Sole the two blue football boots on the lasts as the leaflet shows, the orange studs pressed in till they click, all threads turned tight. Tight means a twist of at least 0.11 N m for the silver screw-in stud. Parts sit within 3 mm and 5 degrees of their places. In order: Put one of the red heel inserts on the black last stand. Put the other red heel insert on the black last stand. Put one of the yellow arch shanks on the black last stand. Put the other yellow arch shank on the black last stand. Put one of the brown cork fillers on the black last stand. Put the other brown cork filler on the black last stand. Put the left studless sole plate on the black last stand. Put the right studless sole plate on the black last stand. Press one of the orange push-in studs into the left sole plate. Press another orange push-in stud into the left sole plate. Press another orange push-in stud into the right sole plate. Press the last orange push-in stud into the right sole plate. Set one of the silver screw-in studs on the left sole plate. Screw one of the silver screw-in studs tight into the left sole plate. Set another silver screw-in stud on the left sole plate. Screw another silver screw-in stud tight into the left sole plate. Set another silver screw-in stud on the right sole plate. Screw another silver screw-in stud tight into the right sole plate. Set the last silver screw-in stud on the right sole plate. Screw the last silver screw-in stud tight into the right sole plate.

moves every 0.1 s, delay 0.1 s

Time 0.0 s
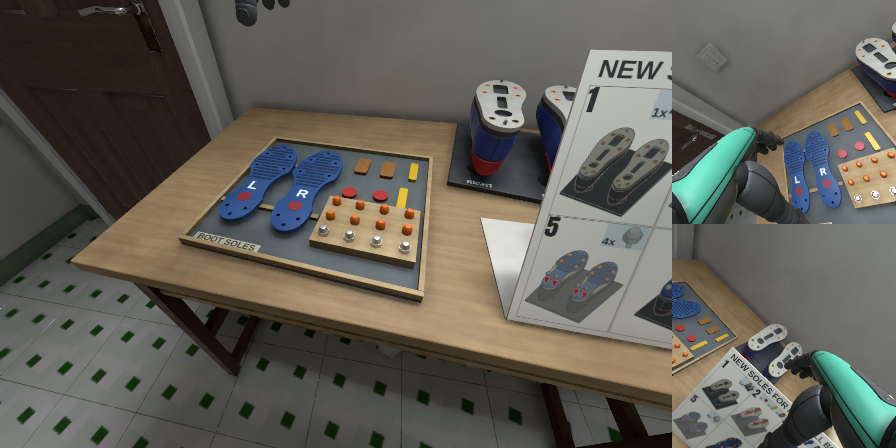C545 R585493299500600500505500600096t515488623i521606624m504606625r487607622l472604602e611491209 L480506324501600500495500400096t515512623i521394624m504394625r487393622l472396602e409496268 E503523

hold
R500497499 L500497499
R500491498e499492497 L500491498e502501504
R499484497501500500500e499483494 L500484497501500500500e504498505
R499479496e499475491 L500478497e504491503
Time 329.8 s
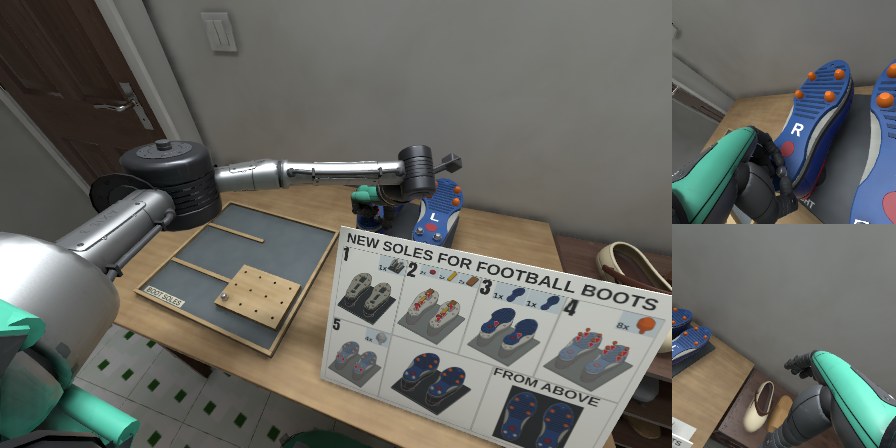C545 R613503299500600500535500594096t515488623i521606624m504606625r487607622l472604602e604488199 L516606355501600500548500412005t518468606i518440608m507457574r490460566l478461559e444550315 E520539

Lt500501499i500501499
Lt501497498i501505497m500500499r500499499l501499499
Lt501493496i502510496m500500497r500500497l501499497
Lt501490496i502511495
Lm500500497r500500497
Lt501490496i502511495m500500497r500500497l500500498
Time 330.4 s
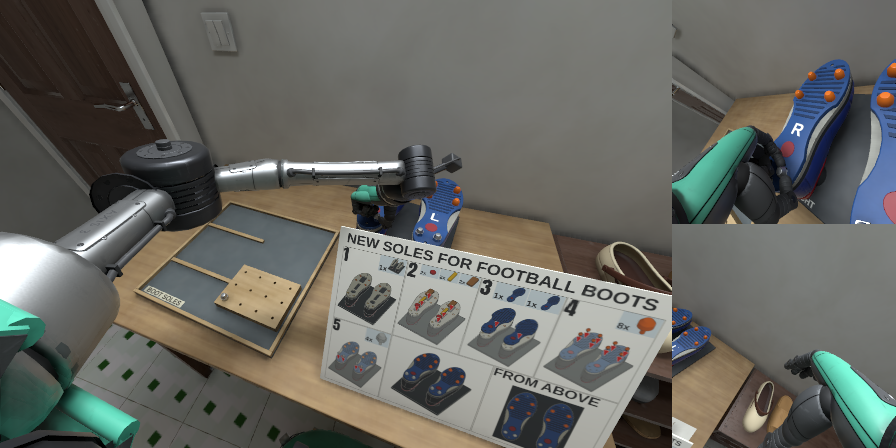C545 R613503299500600500535500594096t515488623i521606624m504606625r487607622l472604602e604488199 L516606355501600500548500412004t518467606i518440608m507457571r490460563l479460557e444550315 E520539

Lm500500497r500500497l500500498
Li502512494m500500497r500500497l500500498
L501501499500515500500m500500497r500500497l500499498
L501501500500537500500e468492499
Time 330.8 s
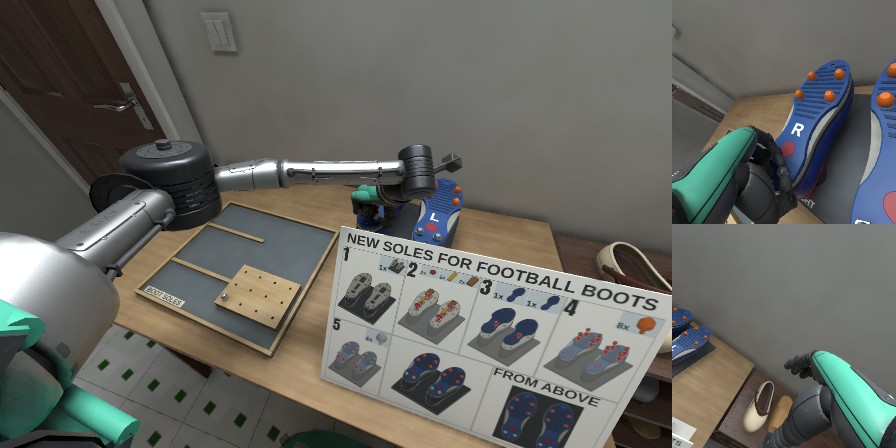C545 R613503299500600500535500594096t515488623i521606624m504606625r487607622l472604602e604488199 L516605355501600500546500411003t518467606i518440608m507457568r490460560l479460554e444549315 E520539

L500501500500551500500m500500497r500499498l500499498
L500502499500555500500e455490494
L500502499500555500500
L500502499500554499500m500499498r499499499l500499499
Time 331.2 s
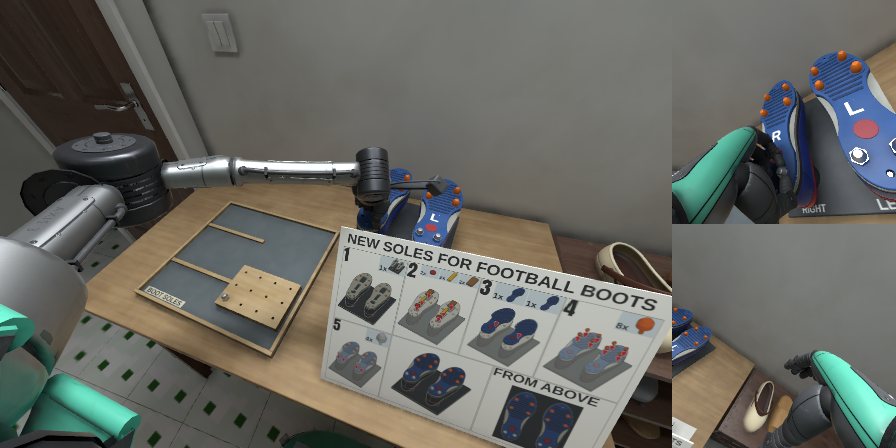C545 R613503299500600500535500594096t515488623i521606624m504606625r487607622l472604602e604488199 L516606355500600500475500403003t518467606i518440608m507456564r491459558l478459552e429546314 E520539

L500502499500551499500e476492493
L500502498500545499500
L500501499500541499500m500499500r500499499
L500501499500540500500
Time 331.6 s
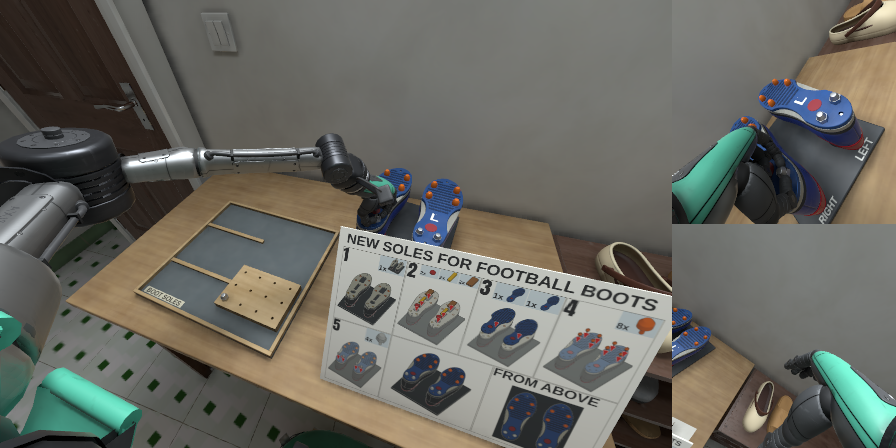C545 R613503299500600500535500594096t515488623i521606624m504606625r487607622l472604602e604488199 L516606355500600500418500443004t518467606i518440608m507455563r490459557l478458552e418543311 E520539

L500501499500539500500
L501501499500538499500
L501501499500529499500
L500501499500518499500t500492496i502509495r500499500
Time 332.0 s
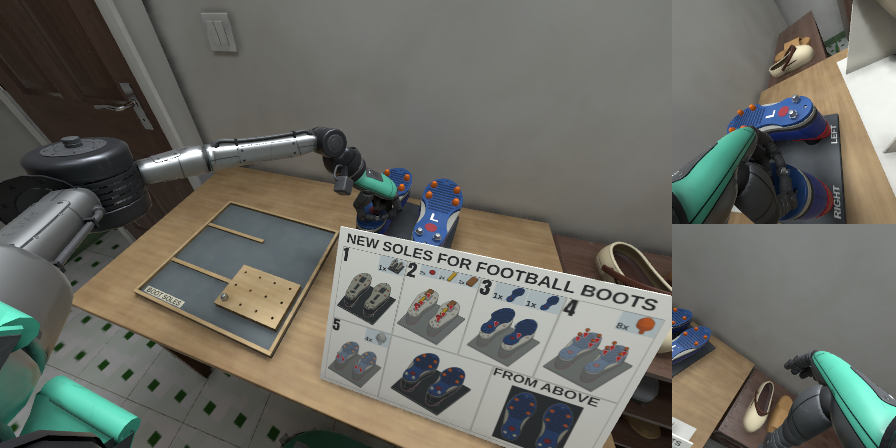C545 R613503299500600500535500594096t515488623i521606624m504606625r487607622l472604602e604488199 L517605355500600500400500496004t518467606i518441608m507455563r490458556l478458551e422546312 E520539

Lt500497498i501504498
Lt500501500i500499500r500501500
Lr500501500
L500501499500499500500t500503501i499498500
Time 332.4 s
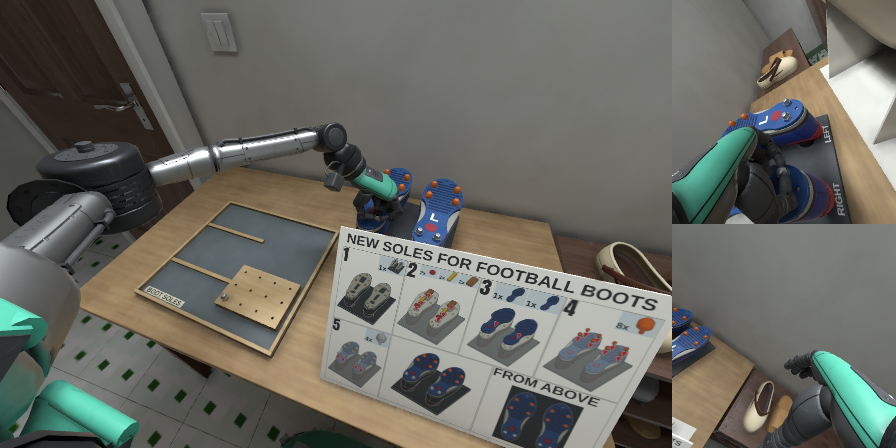C545 R613503299500600500535500594096t515488623i521606624m504606625r487607622l472604602e604488199 L517606355501600500400501506005t518467606i518440608m507455563r490458556l478458551e424548312 E520539

L500500499500485500500t500503501i499498500
L499500500500469501500t500506501i499494500m500500501r500500501l500500501
L499499500500461500500t500506501i499492500m500501505r500500503l501502503
L499499499500460500500t499503499m500500506r500501504l500501503
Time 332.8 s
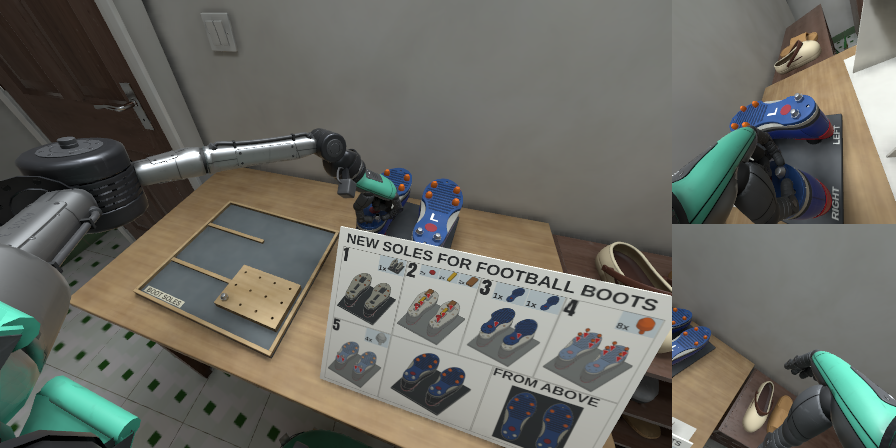C545 R613503299500600500535500594096t515488623i521606624m504606625r487607622l472604602e604488199 L516606355500600500403500477012t518472607i518436608m507455563r490458557l478458552e420546312 E520539

L500500499500460500500m500500506r500501507l501502505
L500500500500458500500t500499499i500500499m499500506l500501504
L500500500500454500500i500501500m499501505r500500504l500500503
L500500500500450500500i500501500r500500502l500500502
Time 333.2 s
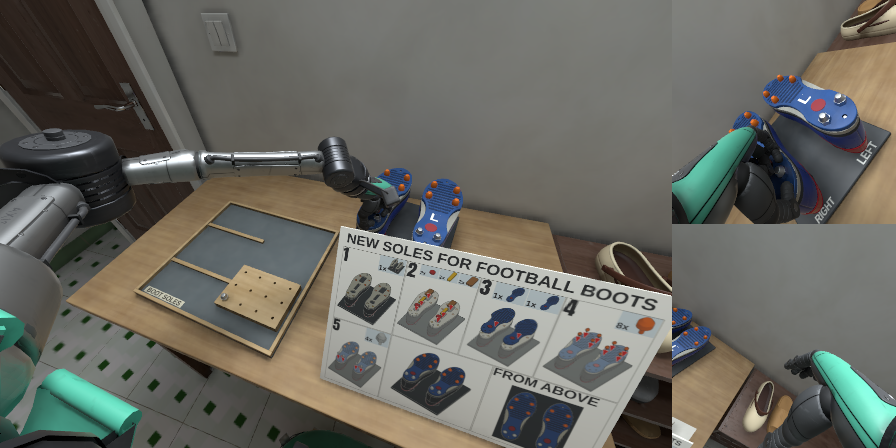C545 R613503299500600500535500594096t515488623i521606624m504606625r487607622l472604602e604488199 L516606355501600500434500425016t517474606i517432608m506456572r490460564l479461557e418543311 E520539

L500499500500447501500r500500502
L500499500500445501500e541506509
L500500500500444501500m500500501l500500501
L500500499500450502500t500497500i500504500
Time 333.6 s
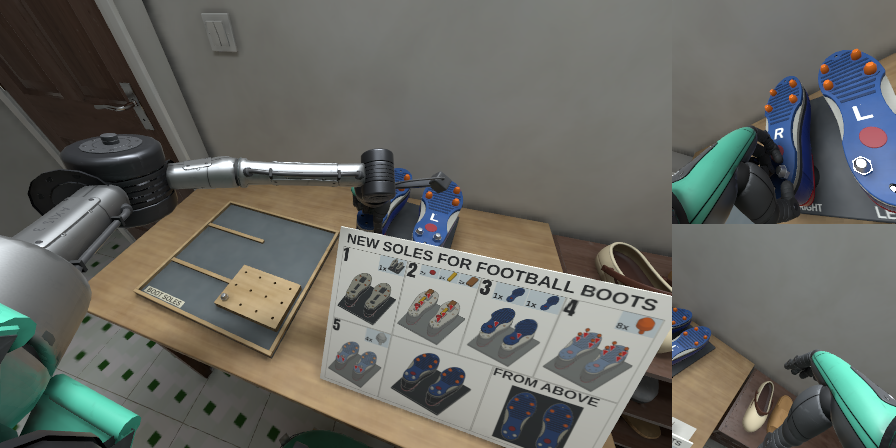C545 R613503299500600500535500594096t515488623i521606624m504606625r487607622l472604602e604488199 L516606355502600500506500400015t517474606i517432608m506456574r490460566l478461559e430547314 E520539

L500500498500466502500t500496500i501505500
L500500499500483501500t500496500i501505500
L499500499499494501500t500497500i501505500
Li500505500
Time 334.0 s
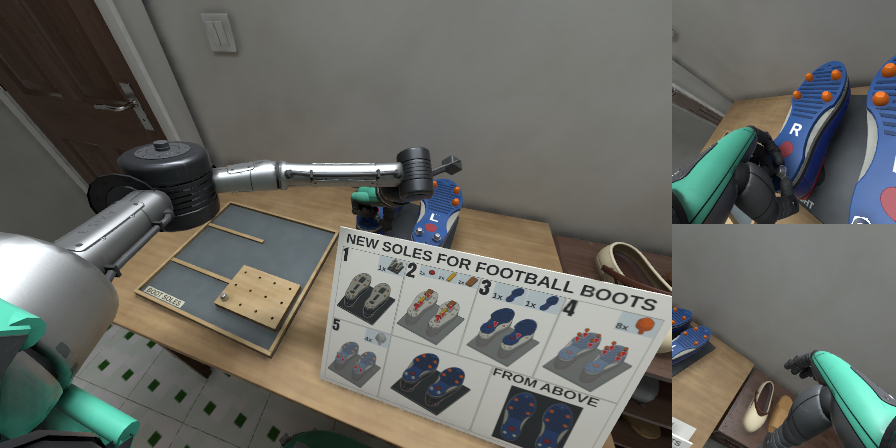C545 R613503299500600500535500594096t515488623i521606624m504606625r487607622l472604602e604488199 L516606355501600501546500411008t518470606i518437608m506456574r490460566l478461559e443550315 E520539

Lt500498500i500505500
L500500500500506500500t500498500i500500499e495495501
L500500500500526500500t500497500i500500499
L500500500500546500500t500501500i500502499
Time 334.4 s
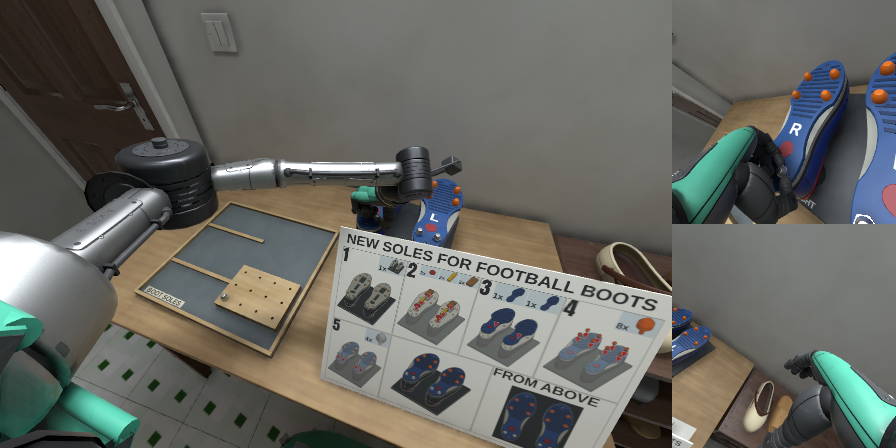C545 R613503299500600500535500594096t515488623i521606624m504606625r487607622l472604602e604488199 L516606355501600500539500408005t517468606i518439608m506456574r490460566l478461559e443549315 E520539

L500500500500554500500t500497498i501507498m500500498r500500499l501500499e454491495
L500500500500555499500t501493496i502511495m500500497r500500497l501500497
L500500500500555499500t501490495i502512494m500500497
L500500499500553499500m500500497r500500497e472491492
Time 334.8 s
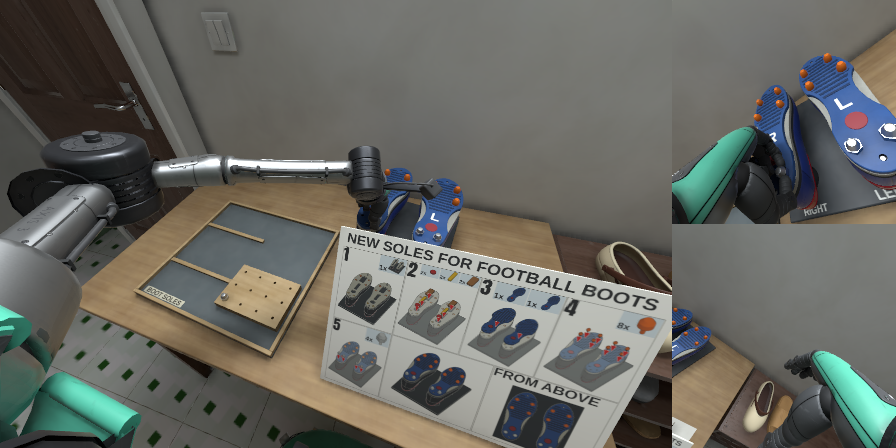C545 R613503299500600500535500594096t515488623i521606624m504606625r487607622l472604602e604488199 L516606355500600500463500407004t517467606i518440608m506456572r490460564l479460558e426545313 E520539

L500500499500547499500m500500497r500500497l500500498
L500499499500542499500i502512494m500500497l501500498
L500499499500540499500m500500497r500500497l501499498
L500500500500539499500m500500497r500500497l500499498
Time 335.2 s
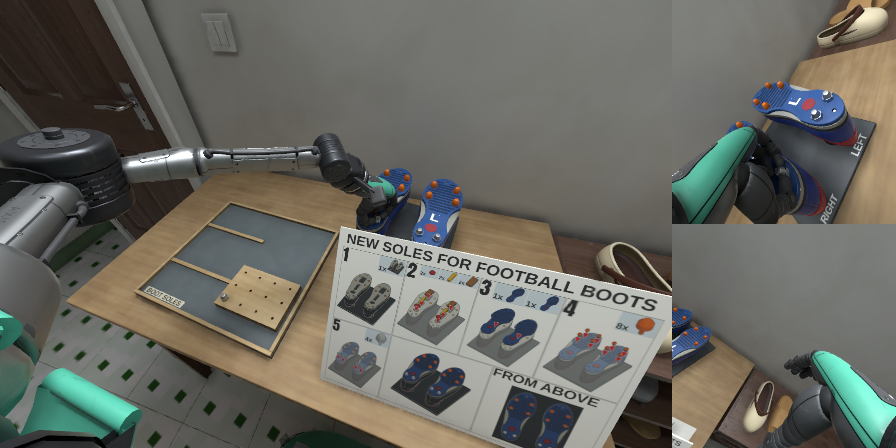C545 R613503299500600500535500594096t515488623i521606624m504606625r487607622l472604602e604488199 L516606355500600500413500451004t517467606i518440608m506456568r490460561l479460555e418543311 E520539

L501499500500540499500
L501499499500534499500m500500497r500499497l500500498
L501499499500522499500
L500499499500511499500t501495498i501506497m500500499r500500499l500500499
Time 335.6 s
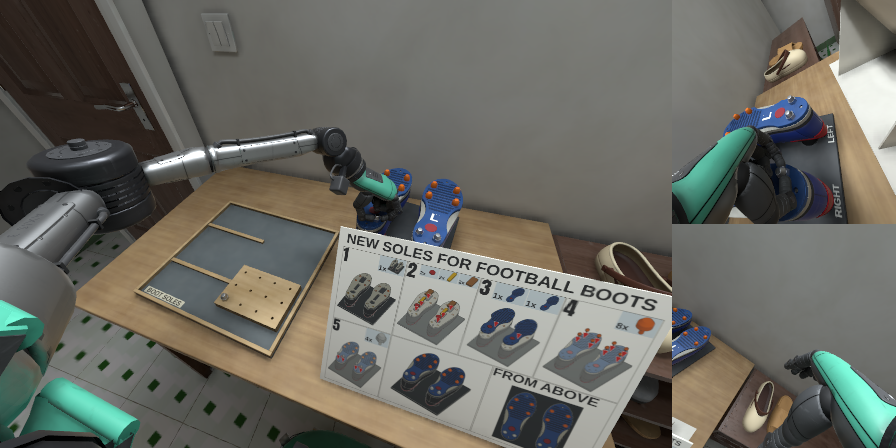C545 R613503299500600500535500594096t515488623i521606624m504606625r487607622l472604602e604488199 L517606355501600500400501500004t517467606i518441608m506456565r491459558l479460553e422547312 E520539

Lt501500500i500501500m500500502r500501501l500500501
Lt500501500i500499500m500500502
Lt500502500i500498500
L500500500500491500500t500503500i500498500r500500501
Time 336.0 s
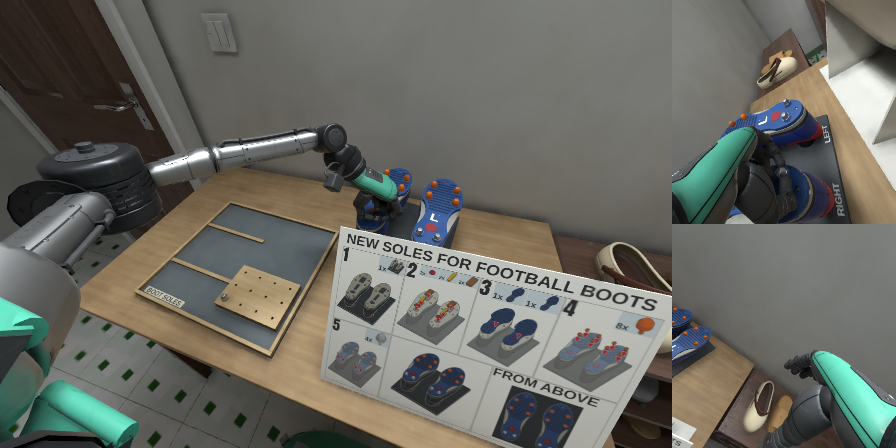C545 R613503299500600500535500594096t515488623i521606624m504606625r487607622l472604602e604488199 L517606355501600500400501507005t517468607i518439609m506456566r491460558l479460553e424548312 E520539

L500500500500475501500t500503500i500497499
L499500500500463501500t500506501i499493499m500500503r500500502l500500502
L499500499500460500500t500504500m500500505r500501503l500501504
L499499499500461500500m500500506r500500502
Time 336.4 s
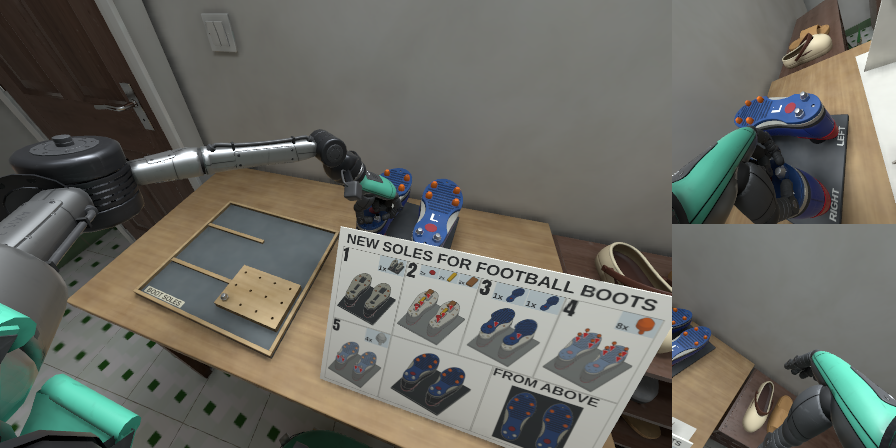C545 R613503299500600500535500594096t515488623i521606624m504606625r487607622l472604602e604488199 L516606355500600500405500468013t517473607i518434608m506456568r491460560l479460554e420545312 E520539

L500499500500460500500i500499500m500500505r500500502l500501504
L500500500500456500500r500500502l500500502
L500500500500451500500l500500502
L500500500500447500500m500500501r499500502
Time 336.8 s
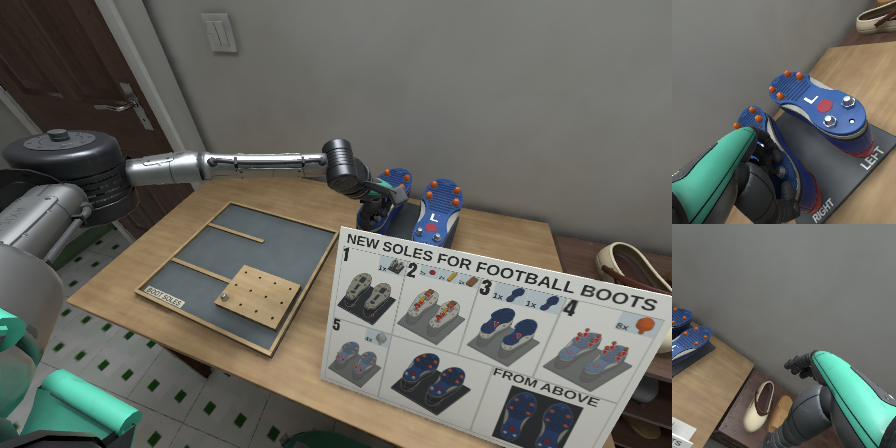C545 R613503299500600500535500594096t515488623i521606624m504606625r487607622l472604602e604488199 L516606355501600499442500419015t517474607i517432608m506456573r491460563l478461558e419544312 E520539

L500499500500445501500e537506509
L500500499500445501500r500500502
L500500499500446502500t500498500i500502500r500499502l501500500e549507506
L500500498500459502500t500495500i500505500
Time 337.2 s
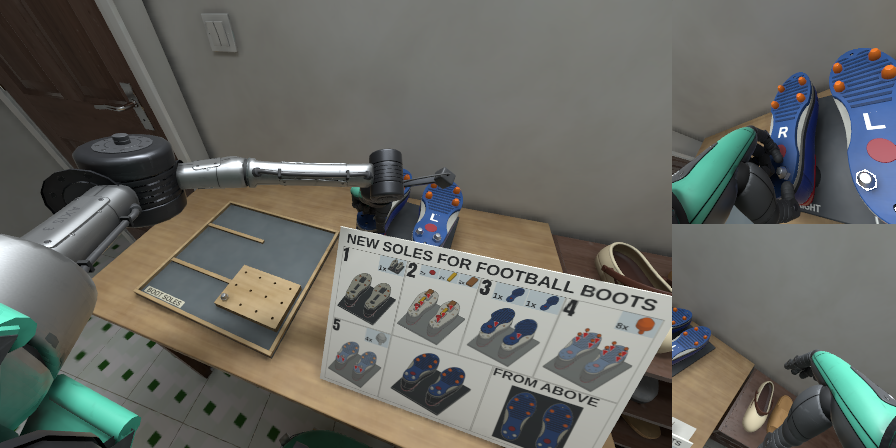C545 R613503299500600500535500594096t515488623i521606624m504606625r487607622l472604602e604488199 L516606355502600500517500401015t517474607i517432608m506457574r490460565l478461559e433547315 E520539

L500499499500476502500
L499500499499490501500i501505500
Lt500498500i501505500
Li501505500
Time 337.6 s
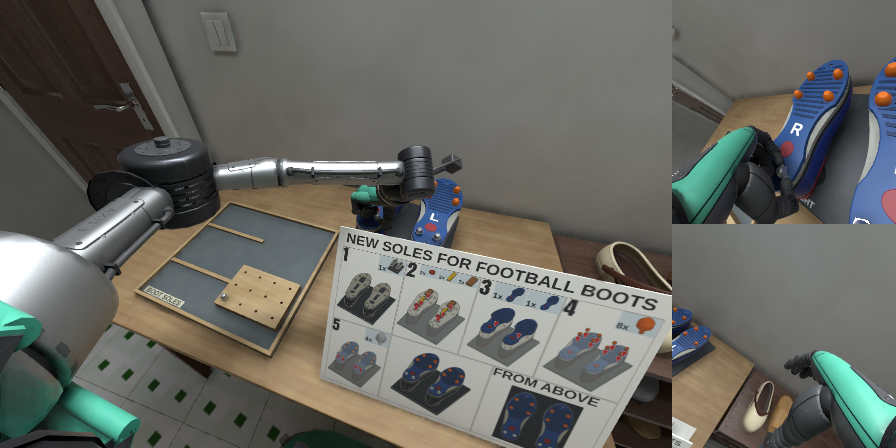C545 R613503299500600500535500594096t515488623i521606624m504606625r487607622l472604602e604488199 L516606354501600500547500412008t517469607i518437608m506457574r490460566l479461559e444549315 E520539

Lt500498500i500505500
L501500499500501500500t500497500i499500500
L501501499500518500500
L500501500500540500500t501498498i501505497m500500499r500500499e465492499
L499500500500552500500t501495496i502510495m500500497r500500497l500500497
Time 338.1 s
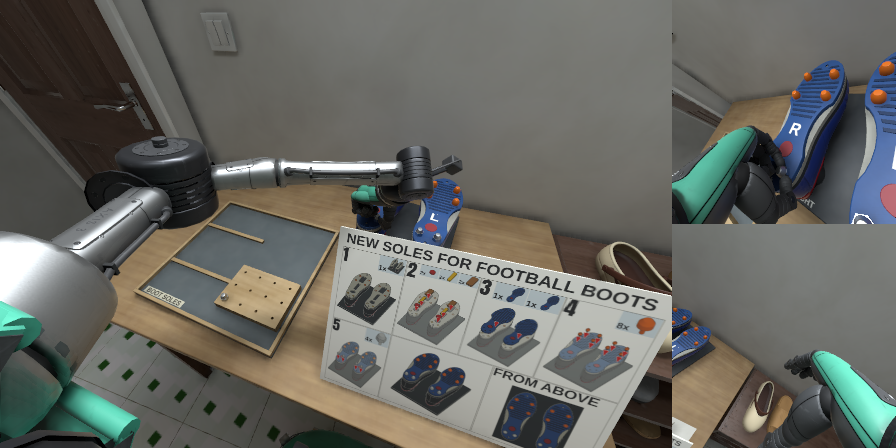C545 R613503299500600500535500594096t515488623i521606624m504606625r487607622l472604602e604488199 L516606354501600500538500407004t517467607i518438609m506456574r490460566l479461559e441548315 E520539

L499500500500555499500t501491495i502513494
L500500500500555499500i502511495m500500497r500500497e460492491
L500500499500554499500i502511495m500500497r500500497l501499498
L500500499500549499500t501490495m500500497l501499498e479490494
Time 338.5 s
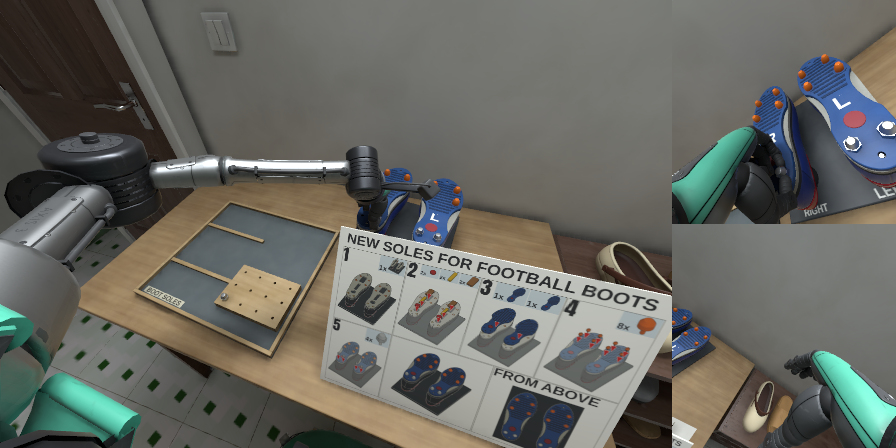C545 R613503299500600500535500594096t515488623i521606624m504606625r487607622l472604602e604488199 L516606355500600500461500408004t518467606i518440608m506456571r490460563l479461557e424545313 E520539

L500500499500543499500m500500497r500500497l501499498
L500500499500540499500i502512494m500500497r500500497l500500498
L500500499500540499500
L500500500500539500500m500500497r500499497l500500498
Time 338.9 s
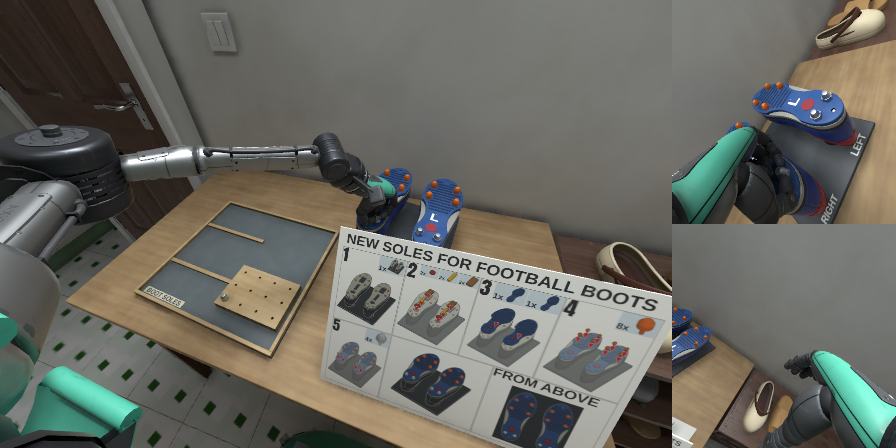C545 R613503299500600500535500594096t515488623i521606624m504606625r487607622l472604602e604488199 L516606355500600500412500452003t517467606i518440608m506456567r490460560l479460554e418542311 E520539

L501500499500537499500
L501500499500527499500
L500500499500515499500t501493497i502508496
L500500499500506500500t500498499i500502499r500500501
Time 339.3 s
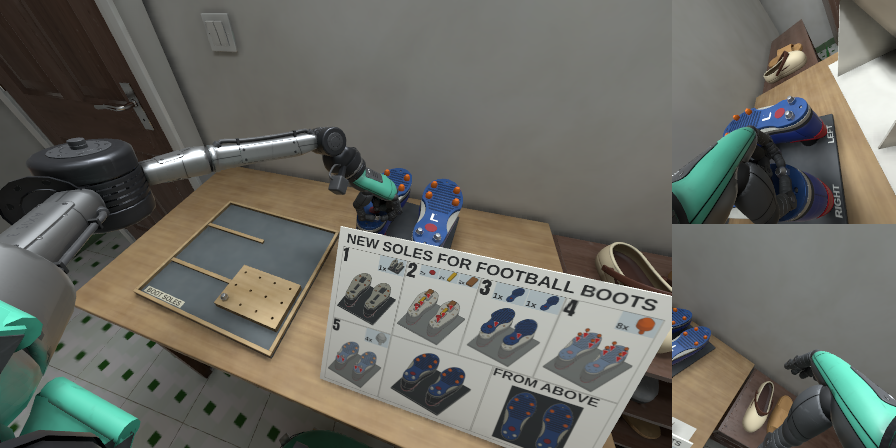C545 R613503299500600500535500594096t515488623i521606624m504606625r487607622l472604602e604488199 L517606355501600500400501501003t518467606i518441608m506456564r490459557l479460552e423547312 E520539

Lt500501500i500499500m500500501l500500501
Lt500502500
L500500500500496500500t501503501i500498500
L500500500500482501500t500503501i499497500
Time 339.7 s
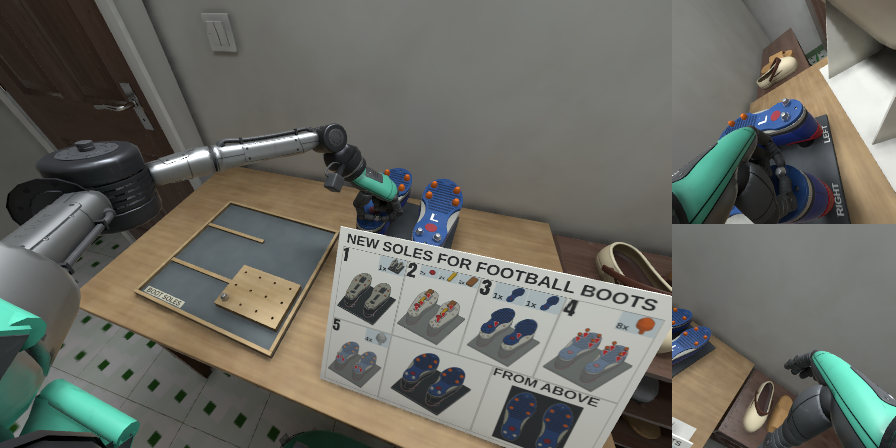C545 R613503299500600500535500594096t515488623i521606624m504606625r487607622l472604602e604488199 L517606355501600500400501506005t517468606i518439608m506456565r490459558l479460553e424548313 E520539

L499500500500467501500t500506501i499492500m500500502r500501501l500500501
L499499500500461500500t500504500i499491500m500500505r500500503l500501504
L499500499500460500500t500503500i499492500m500500506r500500504
L500500499500460500500t500500499m500500506r500500503l500501504
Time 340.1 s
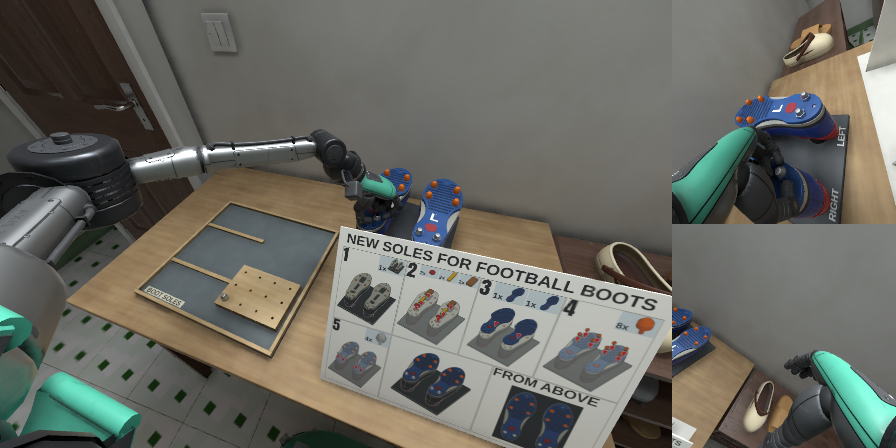C545 R613503299500600500535500594096t515488623i521606624m504606625r487607622l472604602e604488199 L516606355500600500406500467014t517473607i517433608m506457567r491460559l478460554e419544312 E520539

L500500500500457500500i500500499m500500504l501501503
L500500500500453500500i500501500r500500502l500500502
L500500500501449500500i500502500m500500501
L500499500501447501500i500502501m500500501r500500502l500500501
